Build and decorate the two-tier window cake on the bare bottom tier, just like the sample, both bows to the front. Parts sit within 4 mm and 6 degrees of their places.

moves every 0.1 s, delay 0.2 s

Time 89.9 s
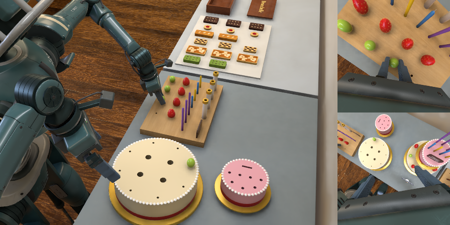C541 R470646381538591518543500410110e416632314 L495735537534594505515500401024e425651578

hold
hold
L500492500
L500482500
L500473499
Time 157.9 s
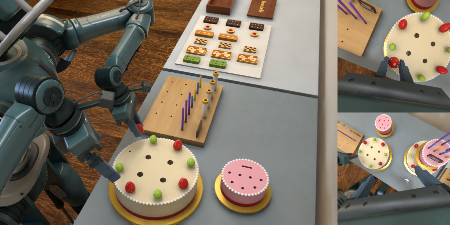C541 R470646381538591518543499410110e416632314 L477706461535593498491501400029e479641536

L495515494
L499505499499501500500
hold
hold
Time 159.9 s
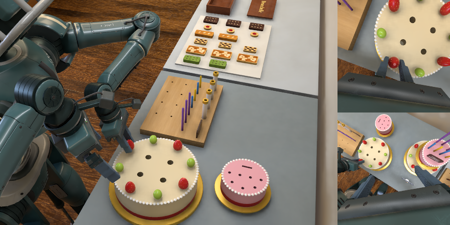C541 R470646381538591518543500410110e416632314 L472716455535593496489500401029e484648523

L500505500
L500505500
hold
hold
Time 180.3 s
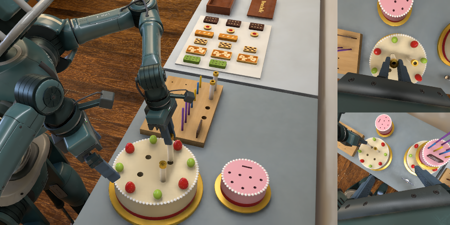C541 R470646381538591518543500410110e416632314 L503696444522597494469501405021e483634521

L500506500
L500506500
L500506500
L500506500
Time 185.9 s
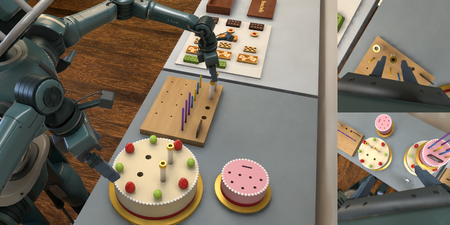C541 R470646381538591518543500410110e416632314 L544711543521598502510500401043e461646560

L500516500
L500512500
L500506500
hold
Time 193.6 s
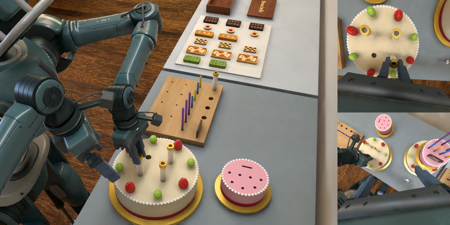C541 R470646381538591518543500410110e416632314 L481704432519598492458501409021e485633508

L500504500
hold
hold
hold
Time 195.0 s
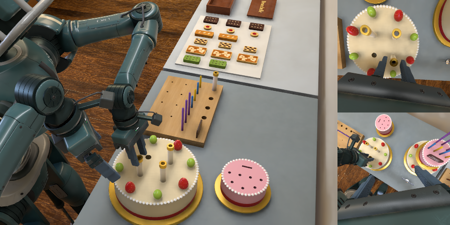C541 R470646381538591518543500410110e416632314 L481702432519598492458501409040e485633508

L515480528500495500500
L523495542500493500500
L527504548500493500500
L527506548500492500500e486505545
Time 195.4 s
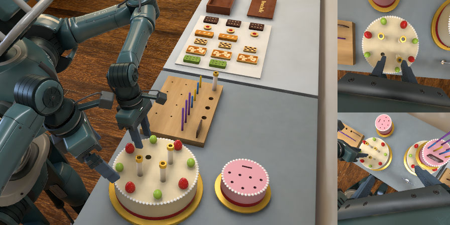C541 R470646380538591518543500410110e416632314 L486690440520598492463500407043e483627516

L526506547500492500500
L525505547501492500500
L526506548501492500500
L527506548500492500500
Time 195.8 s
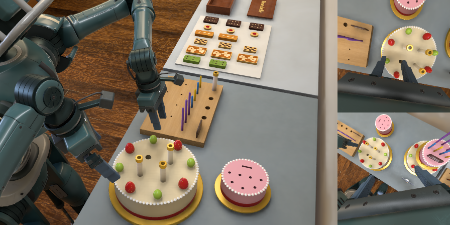C541 R470646381538591518543500410110e416632314 L497693461520598494473500404043e477630535

L526506548500492500500
L525506547501493500500
L526506547501492499500e481505523
L526506547500492499500e483504518
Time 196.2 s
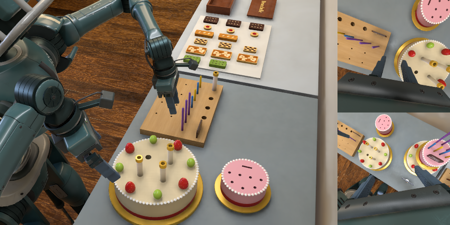C541 R470646381538591518543500410110e416632314 L508695482520598497485500401043e468635550

L526505547500492500500
L526505548500492500500
L526505548500492500500
L526506547501493500500
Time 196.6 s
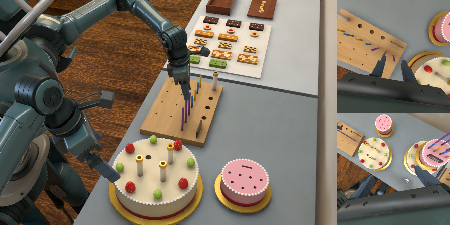C541 R470646381538591518543500410110e416632314 L519698502521598499497500400043e461637559

L526506547501493500500
L526505547500492499500
L525505547500492499500e499500501
L525505547500492500500e503501498
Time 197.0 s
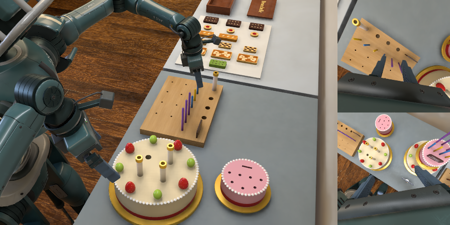C541 R470646381538591518543500410110e416632314 L530700523520598502508500400043e457640563

L526505547500492500500e505503496
L526507547501492500500
L525508546501493500500
L522511540501494499500
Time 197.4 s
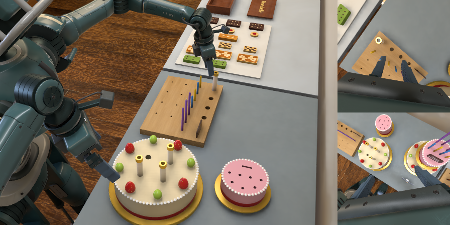C541 R470646381538591518543500410110e416632314 L540703543520598503520499402043e458641562

L513519525500496499500
L506521511
L502512503500499500500
hold
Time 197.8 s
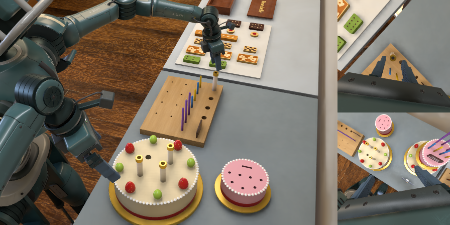C541 R470646381538591518543500410110e416632314 L548709558520598505527500404043e463645558

hold
L500500499
hold
hold
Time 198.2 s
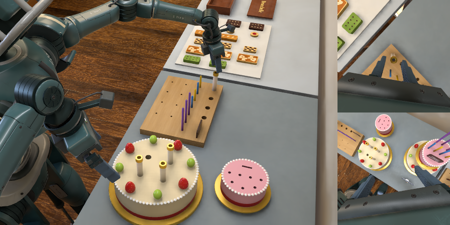C541 R470646381538591518543500410110e416632314 L548711558520598505528500404043e463646557

L500500499
L500501499
L500501499
hold
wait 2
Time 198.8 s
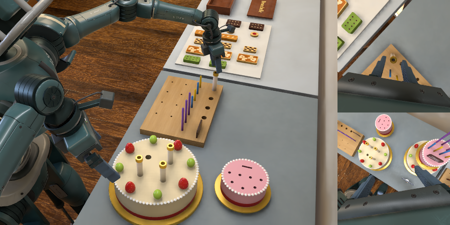C541 R470646381538591518543500410110e416632314 L548711558520598505527500404043e463646557

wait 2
L500509499
L499518499
L499522499
L499519500
L500510500
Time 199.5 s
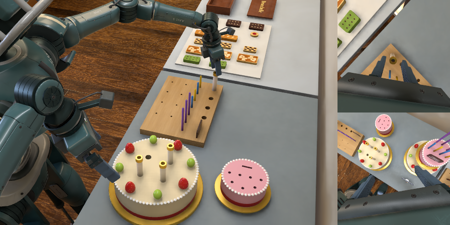C541 R470646381538591518543500410110e416632314 L548715557520598505527500404043e464648557

L500503500
hold
L500500500500500500475
hold
hold
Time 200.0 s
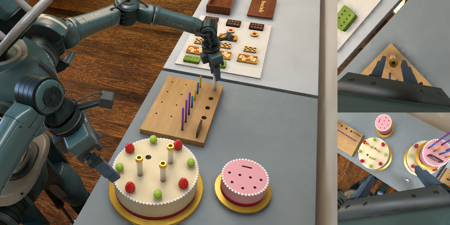C541 R470646381538591518543500410110e416632314 L548720557520598505527500404043e464650557

hold
hold
hold
hold
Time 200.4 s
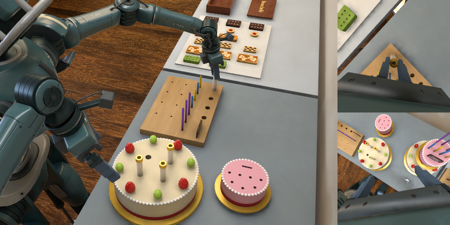C541 R470646381538591518543500410110e416632314 L548720557520598505527500404022e464650557

L500500500500500500494
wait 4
L500491500
L500482500
L499472499
L499466498
L497457494500501500500
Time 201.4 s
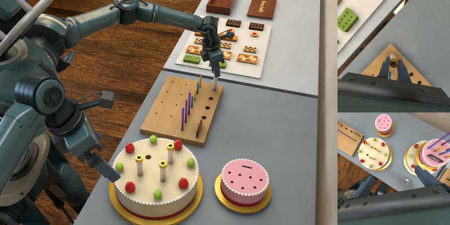C541 R470646381538591518543500410110e416632314 L548716557520598505528500404021e464648557

L493452488500502500500
L488453480500503500500e491479506
L483459471500505500500
L478468464500506500500
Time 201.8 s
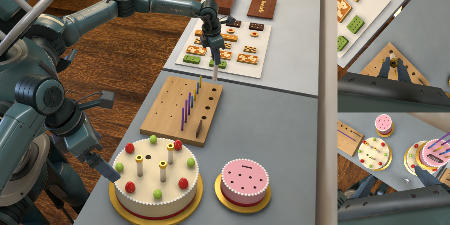C541 R470646381538591518543500410110e416632314 L546699555520598505526500403021e461642559

L476477458500507500500
L474487455500508501500
L473493453499508501500
L473497452499508500500
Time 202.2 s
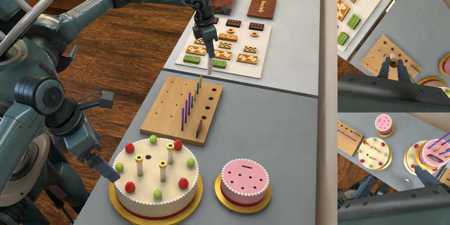C541 R470646381538591518543500410110e416632314 L538684540521598504518500402021e456636563

L472498452499508500500e499493499
L472498452499508500500
L472498452500508500500
L473498452500508500500
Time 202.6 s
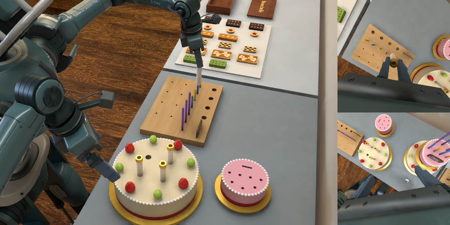C541 R470646381538591518543500410110e416632314 L526682519522598501506500400021e455634563

L473497452499508500500
L472497452499508501500
L472497452500508500500e515489483
L472498452500508500500e517487478
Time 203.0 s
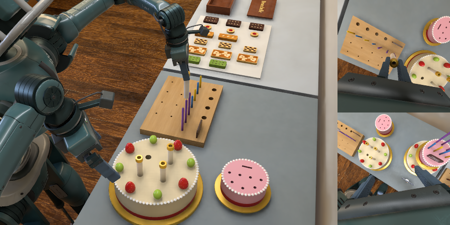C541 R470646381538591518543500410110e416632314 L515681499522597498494500400021e458631560

L472498452499508500500e517488477
L473497452499508500500
L473497453499508500500
L472501453500508500500
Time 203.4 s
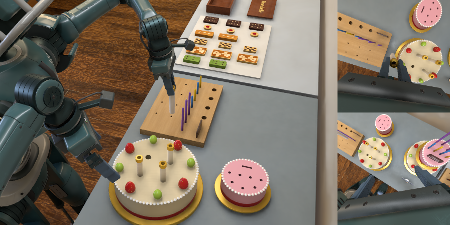C541 R470646381538591518543500410110e416632314 L503679478522597496482500402021e466627551

L473506454500508500500
L477520461499507500500e517499466
L482533470499505500500e515507472
L490536484e512513482
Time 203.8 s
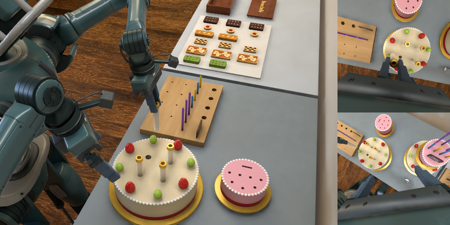C541 R470646381538591518543499410110e416632314 L491680458522597493471500404021e474623536

L496531494e508514491
L499518499500501500500e504509498
Le501503500
hold
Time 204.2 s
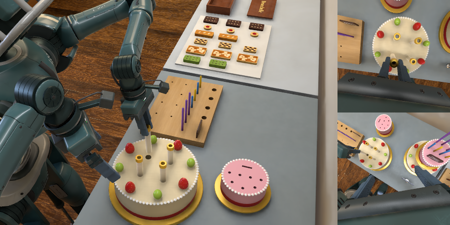C541 R470646381538591518543500410110e416632314 L486694449522597492467500406021e479627527

hold
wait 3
L501499501
hold
hold
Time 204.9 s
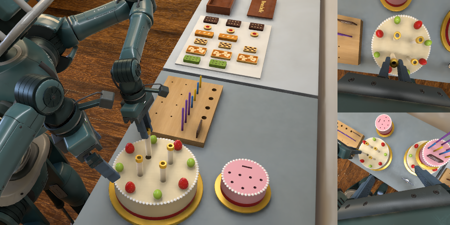C541 R470646381538591518543500410110e416632314 L486695449522597492466500406021e480628527

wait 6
L499501499
hold
hold
hold
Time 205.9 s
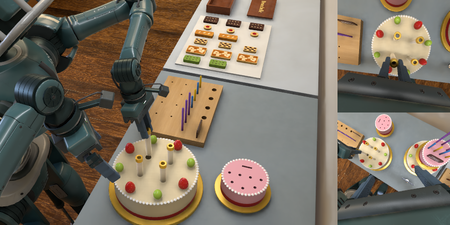C541 R470646381538591518543500410110e416632314 L486695449522597492466500406021e480628527

L500501500500500501500
L500503500
L499505499501500502500
L499506499
L500506500
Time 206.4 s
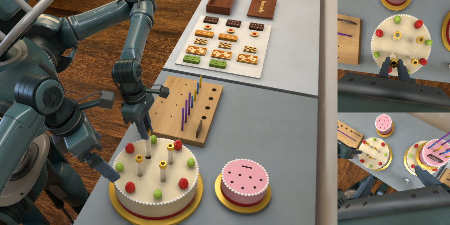C541 R470646381538591518543500410110e416632314 L486696449521598492466499406021e480628527

L500505501
L500505501
L500505500
L500505500
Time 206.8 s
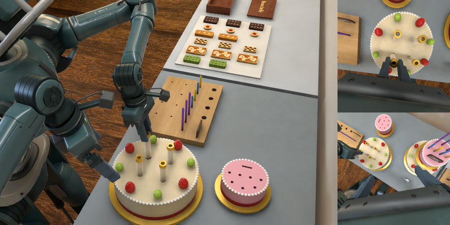C541 R470646381538591518543500410110e416632314 L486698449519598493466500406021e481629526

L500505500
L500505500
L500505500
L500505500
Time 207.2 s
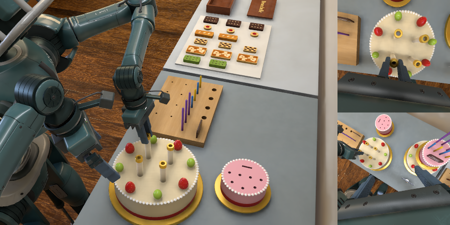C541 R470646381538591518543500410110e416632314 L486701449519598493466500406021e481631526

L500505500
L499505500
L500505500
L500505500
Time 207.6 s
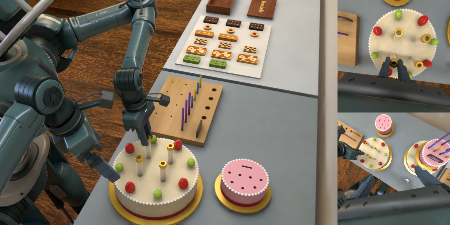C541 R470646381538591518543500410110e416632314 L486703449519598493466500406021e481632526

L500505500
L500505500
hold
L500501500
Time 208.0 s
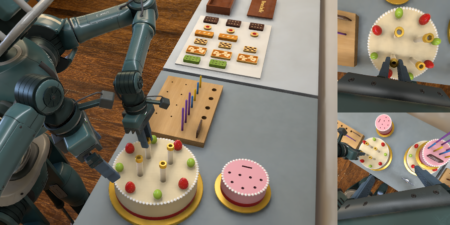C541 R470646381538591518543500410110e416632314 L486705449520598493466500406021e482633525

hold
hold
R506504501503505501460 L500500500500500500510
R514508503505510501460 L500498500500500500515
R522514506508516502460 L500489500
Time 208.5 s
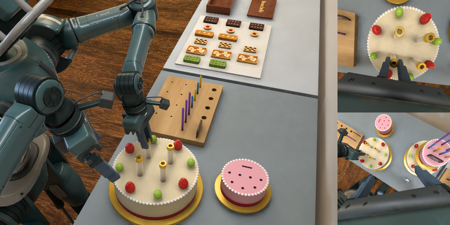C541 R470646381538591518542500409110e416632314 L486706449520598493466500406021e482634525

R527518509511522503460 L500477500500500500467
R530520510512525504460 L502464500
R530519509512525503460 L507458501500498500500e492477505
R530520509512524503460 L524472503500493501500e495486504
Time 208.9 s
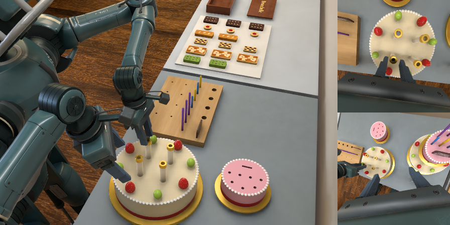C541 R480652384540590520516514402076e420632315 L486699449520598493466500406027e481631526

R531520509512524503460 L541493505500488501500e500500501
R532520510513525503460 L550511506500486501500e504510497
R532520510513525503460 L552520507500486501500
R530520509512525503464 L551524507500486501500
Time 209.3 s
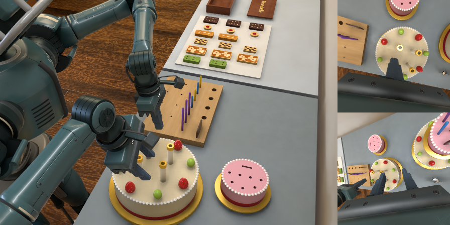C541 R493661388542588521480531407040e427633317 L498690451519598495478499402000e479626527

R530520509512525503500 L551524506500486500500
R531519509513525503500 L552524506501486500500
R531520509513525503500 L552524506501485500500
R530520508512525503500 L551524506500485500500
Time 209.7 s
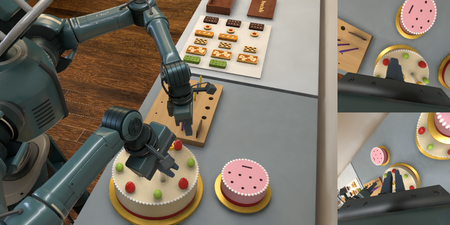C541 R507670392546587521446545429004e436634321 L520700454518598499499499400000e482633524

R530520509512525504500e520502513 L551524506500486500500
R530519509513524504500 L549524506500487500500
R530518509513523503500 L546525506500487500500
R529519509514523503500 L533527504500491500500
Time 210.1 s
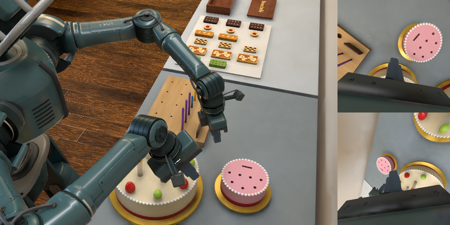C541 R520678396548586519423551462000e445636326 L542710457516599504520500402000e486641513

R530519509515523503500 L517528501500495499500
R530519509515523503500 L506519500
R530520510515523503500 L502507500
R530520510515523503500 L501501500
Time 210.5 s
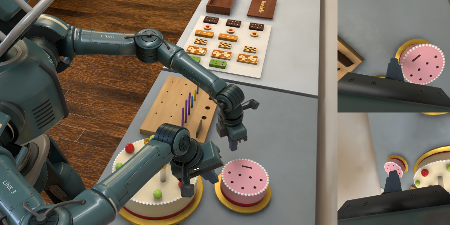C541 R533687400550584520414551502000e454640332 L554721459515599505532500405000e487651500

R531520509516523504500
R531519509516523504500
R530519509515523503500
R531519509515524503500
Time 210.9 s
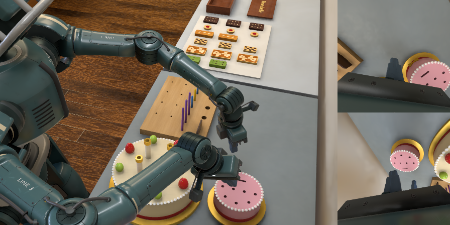C541 R546695404552582522419540542000e461647340 L554722459516599505532500405000e487652500

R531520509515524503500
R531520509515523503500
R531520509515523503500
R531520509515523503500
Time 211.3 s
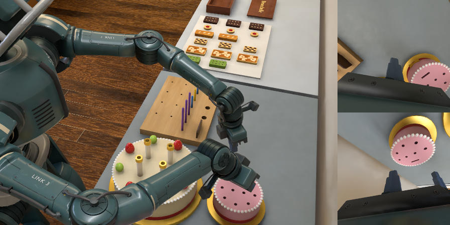C541 R560704408556580521438523575000e468654350 L554722459516599505532500405000e487652500

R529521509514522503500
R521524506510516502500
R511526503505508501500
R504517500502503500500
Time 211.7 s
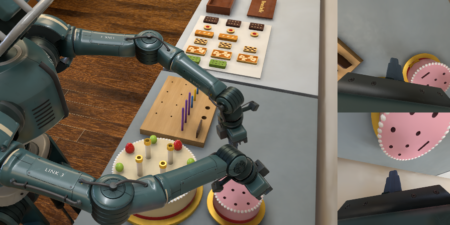C541 R572713412558579520465502594000e473661365 L554722459516599505532500405000e487652500

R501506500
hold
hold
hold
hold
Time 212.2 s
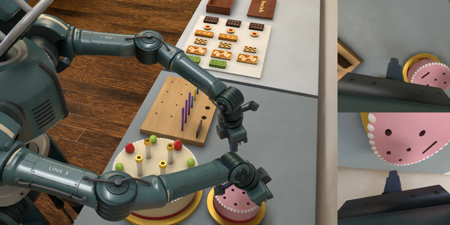C541 R574719412559578520469499595000e474665371 L554722459516599505532500405000e487652500

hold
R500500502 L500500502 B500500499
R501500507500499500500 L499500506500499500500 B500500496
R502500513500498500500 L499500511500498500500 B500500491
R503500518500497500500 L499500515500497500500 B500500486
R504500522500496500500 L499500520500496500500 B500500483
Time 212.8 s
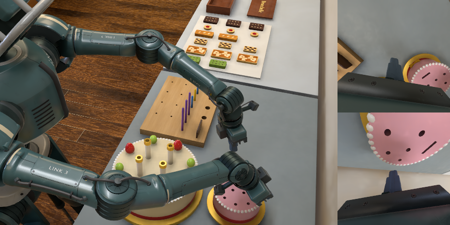C541 R574719412559579520469499595000e474665371 L554722459516599505532500405000e487652501

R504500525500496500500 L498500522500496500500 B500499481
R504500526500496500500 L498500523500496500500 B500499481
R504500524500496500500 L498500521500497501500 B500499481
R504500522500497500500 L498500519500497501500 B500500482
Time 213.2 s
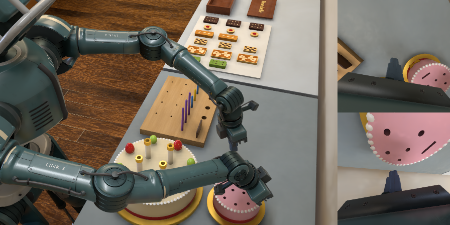C541 R574719412559579520469499595000e472665376 L554722459516599505532500405000e490651503

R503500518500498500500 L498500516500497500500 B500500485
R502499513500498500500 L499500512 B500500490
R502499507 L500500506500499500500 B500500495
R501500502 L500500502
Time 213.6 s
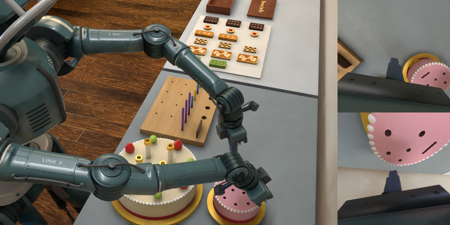C541 R574719412558579520469499595000e469665383 L554722458516599505532500405000e492650505

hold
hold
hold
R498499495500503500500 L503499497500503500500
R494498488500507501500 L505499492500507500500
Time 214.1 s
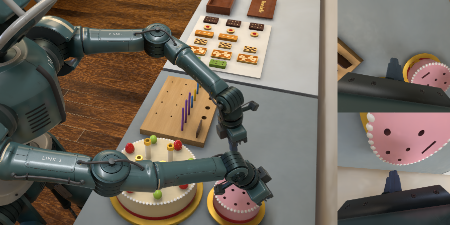C541 R574719412558579520469499595000e469664386 L554722459516599505532500405000e493650506

R488499480500512501500 L508499486500512500500
R482501476500516501500 L510500483500516500500
R478502475500518501500 L509500482500518500500
R476501477500518501500 L507501481500518500500
